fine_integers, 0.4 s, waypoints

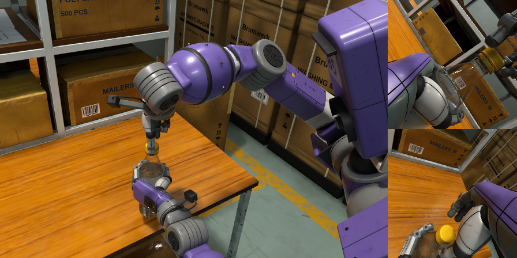R 559 -41 224, 0 0 -100, 17 -99 0, 50, tips 15 14 125, 24 79 125, 7 79 126, -10 40 66. L 561 -71 124, 9 -100 1, -100 -9 -1, 21, tips 16 -26 122, 21 -67 123, 5 -57 123, -12 -63 119. Camera 400 607 708, 8 -83 -55, -98 -16 9
55904,-4140,22374,31304,2609,40,4988,1476,1435,12475,2378,7909,12521,680,7938,12562,-1005,4048,6600,56053,-7052,12440,12660,-11675,12784,2130,1595,-2589,12225,2130,-6707,12291,537,-5731,12293,-1202,-6334,11881

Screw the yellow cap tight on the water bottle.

53874,-4805,26688,30916,5534,54,5987,1484,877,12474,2377,8403,12517,678,8420,12556,-1009,4073,6539,56073,-7032,12213,12709,-11655,12738,2604,1587,-2336,12231,2165,-6990,12306,539,-6060,12334,-1201,-6577,11904
